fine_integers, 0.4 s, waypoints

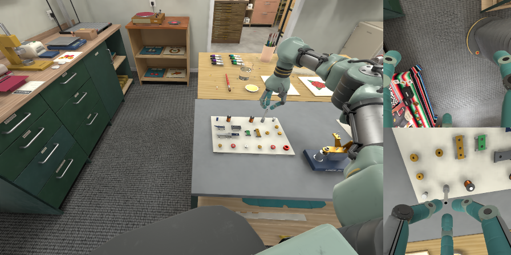R 560 -543 111, 0 0 -100, 87 50 0, 17, tips 0 -17 146, 14 9 146, -14 8 146. L 336 443 397, 0 0 -100, 0 -100 0, 142, tips 0 82 147, 71 -41 147, -71 -41 147. Base. Head -18 45. Camera 103 -25 566, 67 -22 -71, -31 -95 0
55952,-54327,11083,-15776,-27151,-10,1732,0,-1686,14615,1435,851,14650,-1420,826,14644,33603,44326,39693,31406,15,-34,14210,0,8201,14657,7110,-4103,14653,-7108,-4107,14653,0,0,0,-3155,7860

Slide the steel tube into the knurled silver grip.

55827,-54450,8761,-15784,-27143,-9,1752,0,-1627,14610,1404,797,14627,-1388,784,14621,33575,44307,39712,31407,17,-10,14210,0,8201,14657,7110,-4103,14653,-7108,-4107,14652,5,6,0,-3137,7856
